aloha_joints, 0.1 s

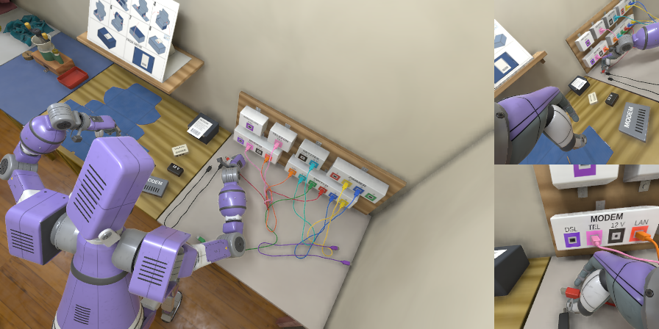R joints 60 34 -28 87 26 -52 74, 666 -221 18, 35 51 -79, 82 -57 0, 16, tips 15 25 124, 15 69 125, 7 43 74, -10 40 66. L joints 84 59 -22 122 82 -94 15, 459 220 264, 0 -1 -100, -82 57 0, 15, tips 15 -25 124, 15 -68 125, 6 -43 75, -10 -40 67. Torso joints 387. Base. Camera -60 -388 1251, 51 5 -86, 27 -96 10
[1.468, 1.021, -0.379, 2.133, 1.438, -1.648, 0.257, 0.16, 0.015, -0.025, 0.124, 0.015, -0.068, 0.125, 0.006, -0.043, 0.075, -0.010, -0.040, 0.067, 1.048, 0.597, -0.493, 1.518, 0.451, -0.906, 1.289, 0.16, 0.015, 0.025, 0.124, 0.015, 0.069, 0.125, 0.007, 0.043, 0.074, -0.010, 0.040, 0.066, 0.387, 0.000, 0.000, 0.000]

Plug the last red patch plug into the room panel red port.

[1.468, 1.021, -0.379, 2.133, 1.438, -1.648, 0.257, 0.16, 0.015, -0.025, 0.125, 0.016, -0.068, 0.126, 0.006, -0.043, 0.074, -0.010, -0.040, 0.067, 1.047, 0.593, -0.494, 1.513, 0.448, -0.902, 1.289, 0.16, 0.015, 0.026, 0.125, 0.015, 0.068, 0.125, 0.007, 0.043, 0.074, -0.010, 0.040, 0.066, 0.387, 0.000, 0.000, 0.000]
